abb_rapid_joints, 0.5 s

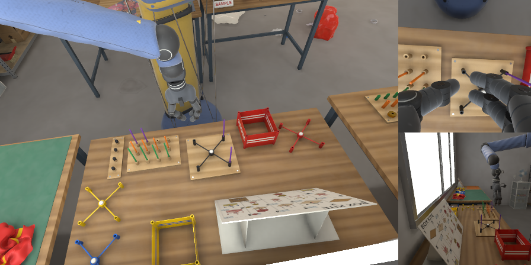R joints 87 54 -116 121 -61 -12 88, 569 -271 209, -2 10 -99, 42 90 9, 14, tips 0 -19 177, 15 17 178, -15 17 178. Torso joints 887. Base. Camera 1109 -500 869, -53 27 -80, 53 85 -7
MoveAbsJ [87.5,53.6,-116.0,120.9,-61.4,-11.7,88.2], vmax, fine, tool0;
g_MoveTo 13.5;
Set_thumb [0.0,-19.0,176.8];
Set_index [15.2,16.9,177.7];
Set_middle [-15.2,17.2,177.9];
Set_torso [887.3];
Set_base [0.0,0.0,0.0];

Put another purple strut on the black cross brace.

MoveAbsJ [87.8,67.4,-119.2,124.1,-60.1,-13.1,76.6], vmax, fine, tool0;
g_MoveTo 14.1;
Set_thumb [0.0,-19.1,176.6];
Set_index [15.2,17.1,177.7];
Set_middle [-15.2,17.2,177.8];
Set_base [-0.1,0.0,0.0];
